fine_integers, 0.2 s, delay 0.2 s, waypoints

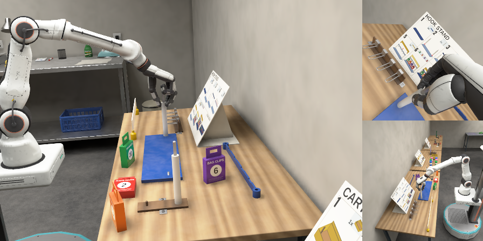R 660 194 182, 2 0 -100, 93 36 2, 11, tips 28 51 177, 28 87 178, 6 79 178, -14 59 88, -31 57 80. Base. Camera 608 -1439 616, 8 95 -31, 99 -10 -5
65983,19394,18164,17660,25767,186,1109,2792,5068,17672,2762,8689,17783,579,7925,17791,-1380,5884,8784,-3118,5737,7985,0,0,0

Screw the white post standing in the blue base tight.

65935,19446,18240,17672,25775,120,1519,2966,4767,17655,3153,8947,17756,126,8178,17813,-1388,5891,8714,-3075,5787,7950,-7,47,4
